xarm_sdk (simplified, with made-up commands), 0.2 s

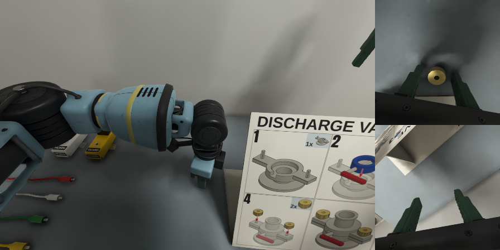R 537 -366 315, 0 0 -100, 44 90 0, 60. L 434 -35 20, -1 -5 -100, 96 -28 0, 52. Base. Camera 219 5 424, 73 4 -69, 6 -100 0
right.set_servo_cartesian([536.6, -366.0, 315.2, 179.9, 0.1, 153.6])
right.set_gripper_position(462)
left.set_servo_cartesian([433.7, -34.5, 20.2, 180.0, 2.9, 73.5])
left.set_gripper_position(401)
base.move(0.0, 0.0, 0.0)

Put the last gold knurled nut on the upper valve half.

right.set_servo_cartesian([536.4, -366.0, 315.8, 179.9, 0.1, 153.6])
left.set_servo_cartesian([433.7, -34.5, 18.2, 179.9, 2.8, 73.5])
